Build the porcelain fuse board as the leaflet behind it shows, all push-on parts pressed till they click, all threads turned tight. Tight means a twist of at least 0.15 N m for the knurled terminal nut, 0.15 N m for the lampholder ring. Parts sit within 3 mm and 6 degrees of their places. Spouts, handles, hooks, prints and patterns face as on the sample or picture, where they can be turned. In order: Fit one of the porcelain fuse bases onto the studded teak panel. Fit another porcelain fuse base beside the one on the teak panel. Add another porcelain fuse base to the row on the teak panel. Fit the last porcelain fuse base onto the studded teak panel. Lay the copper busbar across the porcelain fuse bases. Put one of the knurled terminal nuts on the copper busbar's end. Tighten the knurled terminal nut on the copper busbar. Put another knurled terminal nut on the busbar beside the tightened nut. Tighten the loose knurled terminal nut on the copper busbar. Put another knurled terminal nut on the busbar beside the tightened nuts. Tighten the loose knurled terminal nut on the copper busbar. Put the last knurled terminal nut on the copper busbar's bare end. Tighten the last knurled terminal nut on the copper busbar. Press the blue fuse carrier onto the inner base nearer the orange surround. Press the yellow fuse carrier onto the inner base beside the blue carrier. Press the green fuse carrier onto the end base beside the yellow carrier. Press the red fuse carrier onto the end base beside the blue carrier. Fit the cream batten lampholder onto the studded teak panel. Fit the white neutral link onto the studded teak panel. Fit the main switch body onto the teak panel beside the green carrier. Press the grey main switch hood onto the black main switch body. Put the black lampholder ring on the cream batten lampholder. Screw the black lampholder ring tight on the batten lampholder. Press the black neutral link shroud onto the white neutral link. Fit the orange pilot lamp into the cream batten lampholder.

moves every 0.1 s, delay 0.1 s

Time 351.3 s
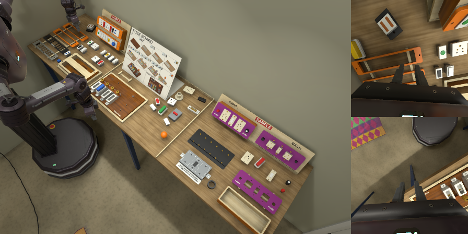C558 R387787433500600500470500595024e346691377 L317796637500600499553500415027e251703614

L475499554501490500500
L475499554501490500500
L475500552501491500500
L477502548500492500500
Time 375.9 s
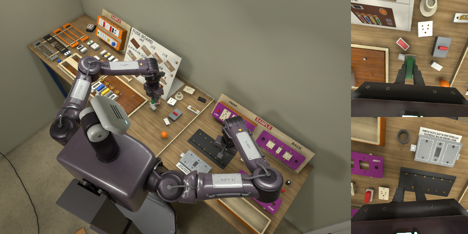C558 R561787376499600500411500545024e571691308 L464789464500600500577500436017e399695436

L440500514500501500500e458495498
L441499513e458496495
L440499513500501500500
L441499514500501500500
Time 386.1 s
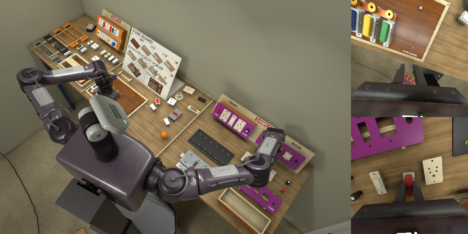C558 R616810374500600500435500576017e571706323 L409787452500600500589500454024e348695418

R499488499
R499476499
R499469499
R496468499
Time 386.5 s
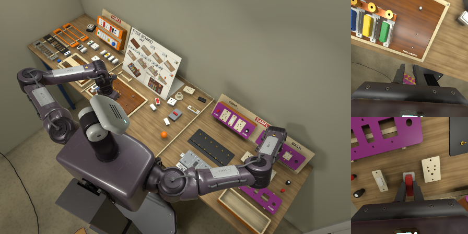C558 R616804374500600500435500576017e572702321 L410787452500600500589500454024e348695418

R486466502
R474466507
R459477512500501500500
R447491515
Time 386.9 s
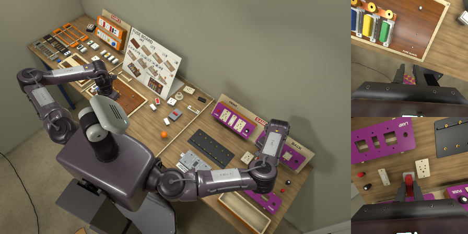C558 R608790376500600500436500577017e572697314 L410787452500600500589500454024e348695418

R442498517500502501500
R441500517e499497508
R442500517500501500500
R442499517500501500500
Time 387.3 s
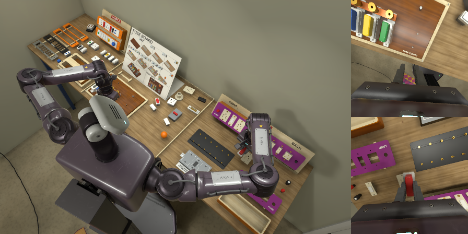C558 R583789384500600500437500578017e572697315 L409787452500600500589500454024e348696418

R441499516500502501500
R442499516
R442499517500501500500e494492532
R443499517500501500500e492489535
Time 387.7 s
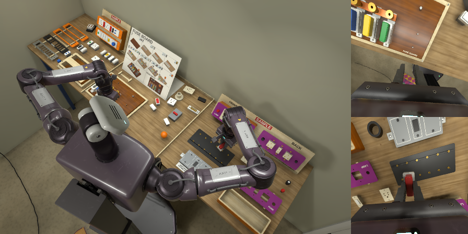C558 R558789391500600500439500579017e571696325 L409787452500600500589500454024e348695418

R443499517500502500500e490495537
R443500516e488500538
R443499516501501501500e482494542
R443499516501501501500e478491543
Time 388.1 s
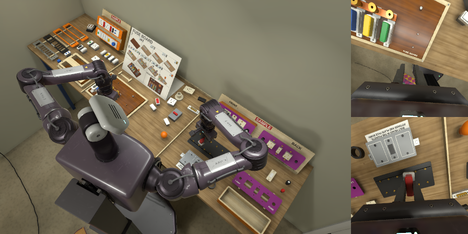C558 R533789399500600500441501580017e565693341 L409787453500600500589500454024e348695418

R445499516500502500500
R448499514
R459499511
R473499507
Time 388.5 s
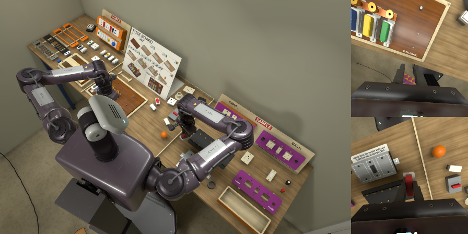C558 R509789407501600500442501582017e555693358 L409787453500600500589500454024e348695418

R487499503501501501500
hold
hold
hold
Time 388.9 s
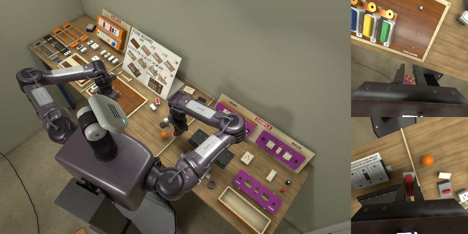C558 R504789408500600500443500582017e553693359 L409787452500600500589500454024e348695418

hold
hold
R501500498
R502500498
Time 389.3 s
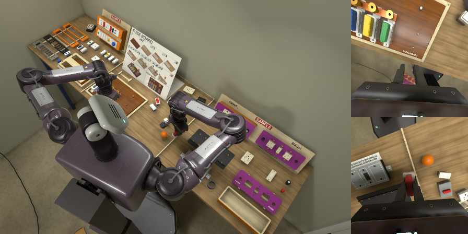C558 R504789408500600500443500582017e553693359 L409787453500600500589500454024e348695418

hold
hold
R501499499
hold
B501503501
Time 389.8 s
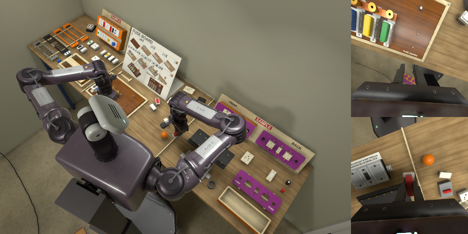C558 R505789408500600500443500582017e554693359 L409787453500600500589500454024e348695418

B504511504
B507522508
B511534513
B514543517
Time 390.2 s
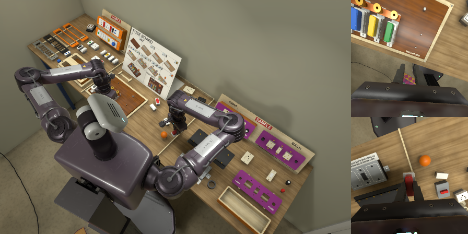C558 R500789413499600501442499581017e546693368 L403786456499600501590501456024e340695423

B516549519
B517552520
B517553520
B516550519
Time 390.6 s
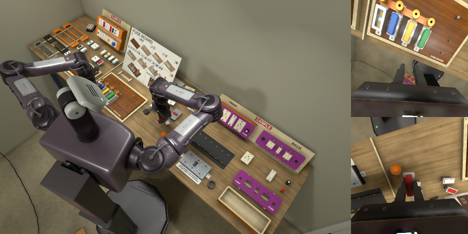C558 R476789434500600500437500578017e526693391 L377787471500600500592500461024e317695433

B514544517
B512536514
B508526510
B505515506
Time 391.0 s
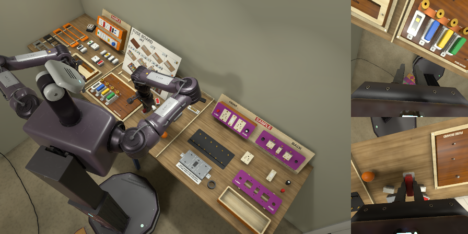C558 R456789449500600500433500574017e511693407 L356787481500600500594500466024e299695439

B503506503
B504508504
B509519508
B516532512
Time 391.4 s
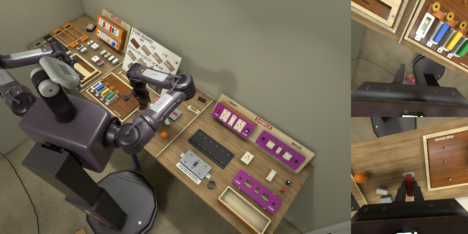C558 R454789451499600501432499574017e506693412 L353786482499600501594501467024e294695442

B521542517
B523548520
B524552521
B525551520
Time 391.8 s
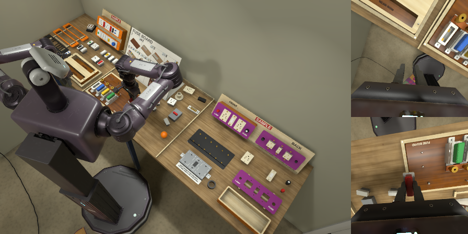C558 R431789471500600500428500570017e486694434 L329788496500600500596500472024e273695451

B523548519
B520542518
B517534514
B512524510
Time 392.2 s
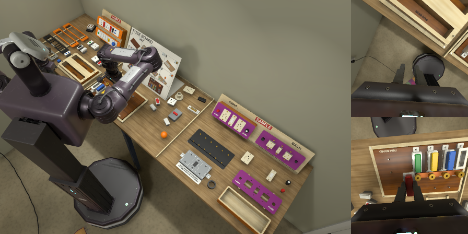C558 R409789487500600500424500565017e467693453 L305787507500600500597500477024e253695459

B507513505
hold
hold
hold
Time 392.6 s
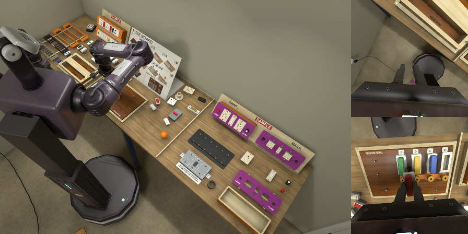C558 R404789491500600500424500565017e464693456 L300787509500600500598500479024e250695460

hold
L497502501500499500500
hold
L500499499
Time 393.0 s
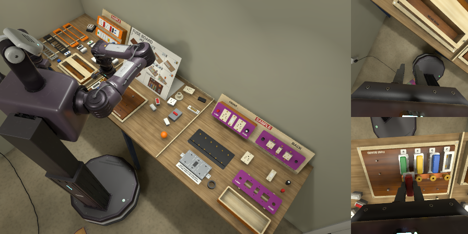C558 R404789491500600500424500565017e463693456 L300787509500600500598500479024e250695460

hold
hold
hold
R486499505e482493510
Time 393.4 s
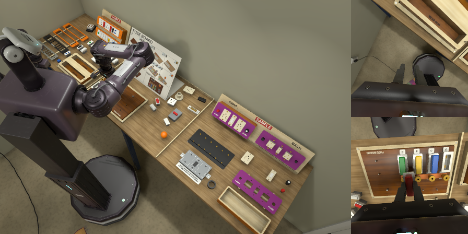C558 R404789491500600500424500565017e464693456 L300787509499600500598501479024e250695460

R469499512500501500500e467491518
R455499517e457499522
R449500519500502500500e449506522
R451505518e450508518
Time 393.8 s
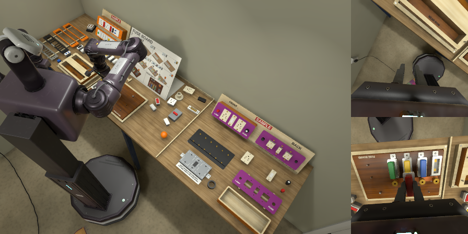C558 R389789497500600500424500565017e446692465 L300787509500600500598501479024e250695460

R460511515501502501500
R476517509
R491519503
R499512500
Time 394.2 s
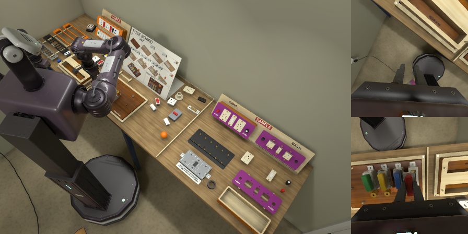C558 R374795503500600500426500567017e433697469 L300787509500600500598500479024e250695460

hold
hold
hold
hold
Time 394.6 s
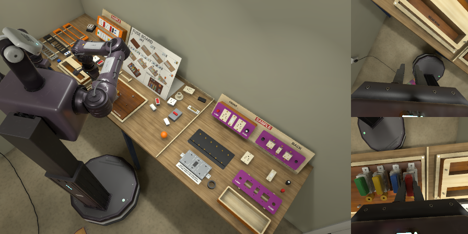C558 R374797503500600500426499567017e433698469 L300787509500600500598501479024e250695460

hold
R500500500
R498500502500500499500
R496500502500499499500
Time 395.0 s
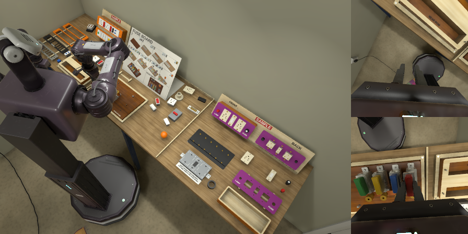C558 R373798504500600500426500567017e432698469 L300787509500600500598501479024e250695460

R496501502
R498504500
R500506499
hold
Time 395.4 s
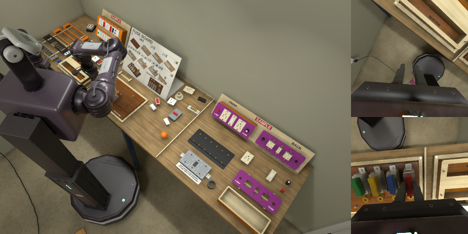C558 R372799505501600500425500567017e430699469 L300787509500600500598500479024e250695460

hold
hold
hold
R501499499
R501497498
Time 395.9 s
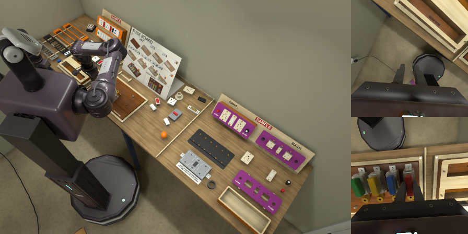C558 R372799505500600500425500567017e430699469 L300787509500600500598500479024e250695460

R502496499
hold
R501501499
R501504498
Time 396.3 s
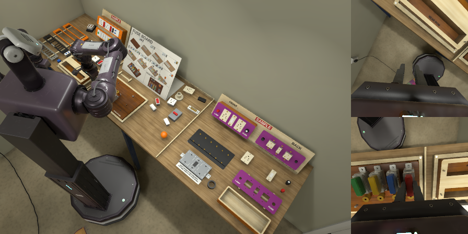C558 R372799505500600500425500567017e430699469 L300787509500600500598500479024e250695460

R501504498
hold
hold
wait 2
R501504499
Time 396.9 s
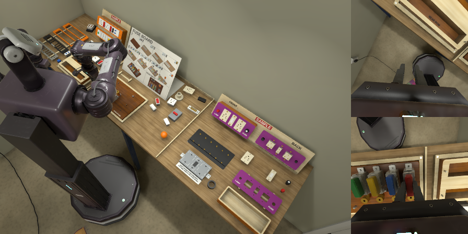C558 R372800505501600500426500567017e430700469 L300787509500600500598500479024e250695460

R501508498
R501511498
R502512497
R502515496
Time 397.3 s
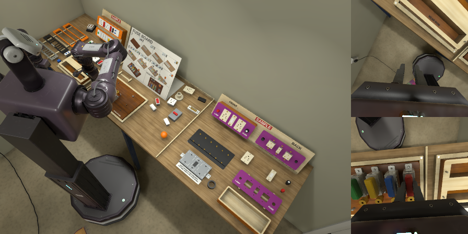C558 R372803505500600501426500567017e429701469 L300787509500600500598501479024e250695460

R503516495
R503516494
R502514495
R502507496
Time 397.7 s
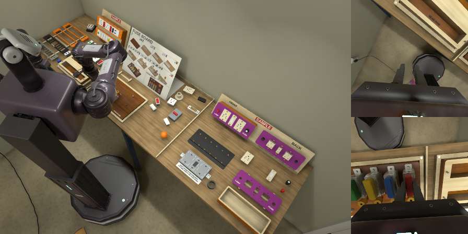C558 R372803505500600501426499567017e429702469 L300787509500600500598501479024e250695461

R501500498
R501499498
hold
R501498498
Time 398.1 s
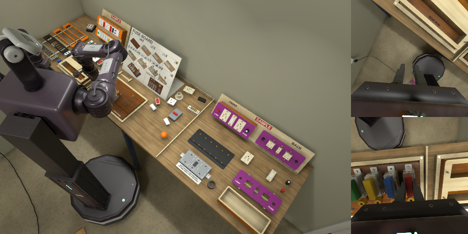C558 R372803505500600501426500567017e430702469 L300787509500600500598500479024e250695460

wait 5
R501499498499500500510
R501499498499500500507
hold
hold
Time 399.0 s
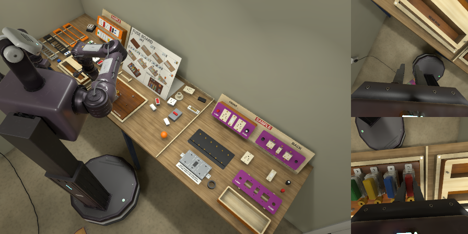C558 R372803505501600501426500567017e429702469 L300787509500600500598500479024e250695460

hold
hold
R501500499
hold
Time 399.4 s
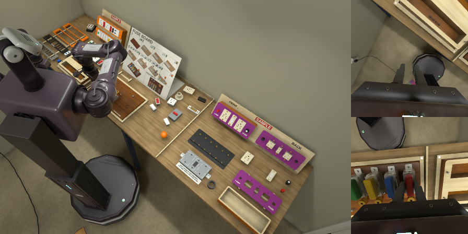C558 R372803505501600500426501567024e429702469 L300787509500600500598500479024e250695460

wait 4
R501499498
hold
hold
R501488499501500501500
R504477497501501501500
R520476491500507501500e525485496
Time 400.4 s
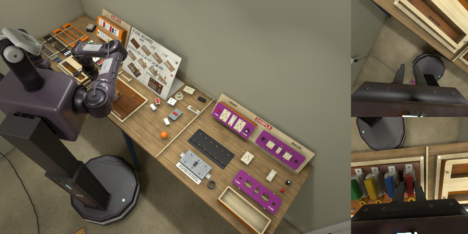C558 R373800505500600500426500567024e432699469 L300787509500600500598500479024e250695460

R538481485498515502500e541490491
R553490481497520503500e555496484
R560497478498523504515e561502476
R561499477498524504500e559502470
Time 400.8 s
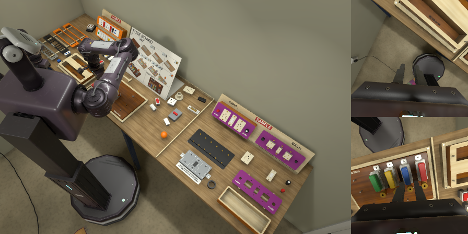C558 R390793499496600499443499582024e455696462 L300787509500600500598500479024e250695460

R560499477498524503500e554505465
R559500477498524503500e552504459
R559500477498524504500
R561500478499523504500
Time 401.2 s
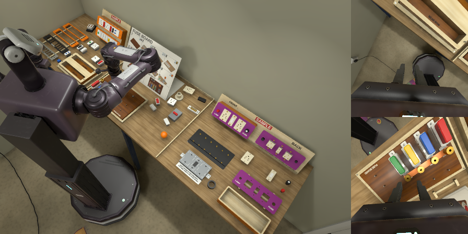C558 R416793489490599499477499597039e479698443 L300787509500600500598500479024e250694460

R561500478500523504500
R561499479500524504500
R561499479500524504500
R560500479500524504500
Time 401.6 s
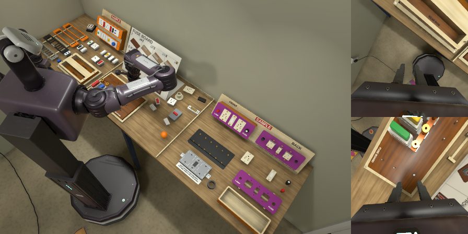C558 R443793480484599503513499599039e494700416 L300787509500600500598500479024e250694460

R560500479501524503500
R561499480501524503500
R561499482501523503500
R561499491502521503500
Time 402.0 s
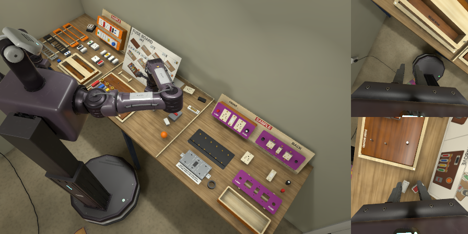C558 R469793471481597511548500588039e497702392 L300787509500600500598501479024e250694460

R561500503502517502500
R557500521501511501500
R549500535500506500500e501496540
R541504540e498495551
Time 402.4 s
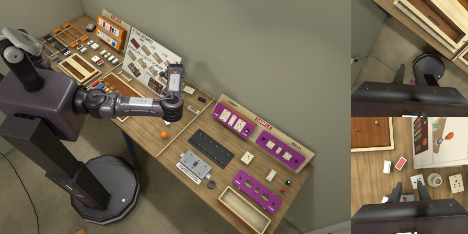C558 R495793475480596517566500575039e497702396 L300787509499600500598501479024e250694461

R533508537
R519515523
R507519510
R502513501
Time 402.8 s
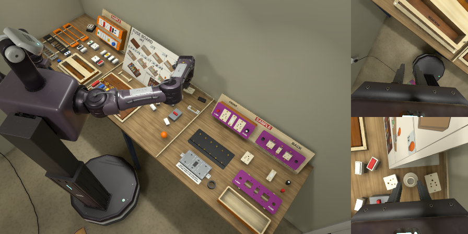C558 R508799489481597517567500574039e495703412 L300787510499600500598501479024e250695460

hold
hold
R498499500
hold
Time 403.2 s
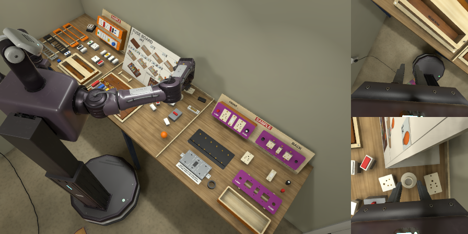C558 R508801489481597517567500574039e495703412 L300787509499600500598501479024e250695460

hold
R498499499
R497499500
hold
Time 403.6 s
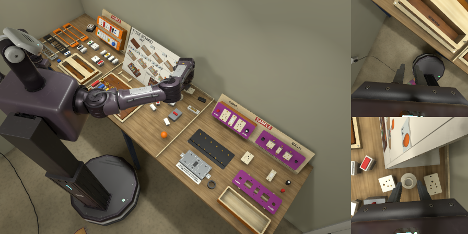C558 R508801489481597517567500574039e495703412 L300787509499600500598501479024e250695460

hold
hold
R498510498
R498520497
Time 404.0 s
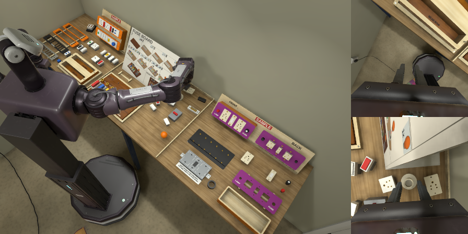C558 R507802489481597517567499574039e494704413 L300787509499600500598501479024e250695460

R498523497
R499520498
R499511499501500500500
R499503499
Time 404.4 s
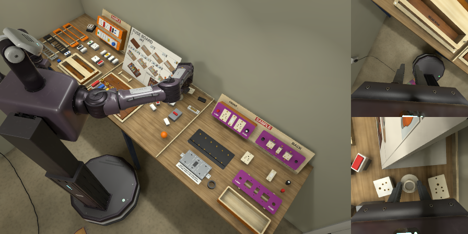C558 R507811489481597517567500575039e494707415 L300787509499600500598501479024e250695460

hold
R499499499500500500461
hold
hold
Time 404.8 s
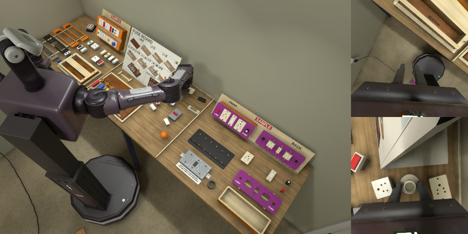C558 R507811489481597518567499575039e494707415 L300787509499600500598501479024e250695460

R500499499
hold
hold
hold
